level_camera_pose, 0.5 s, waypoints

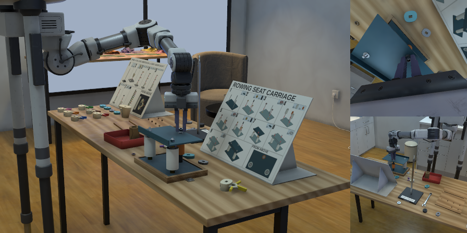R 20 398 1553, -1 100 1, 100 1 0, 12. Base. Camera 539, 0 23 97, 100 0 0
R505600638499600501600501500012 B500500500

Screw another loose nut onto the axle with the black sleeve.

R505601638499600501600501500006
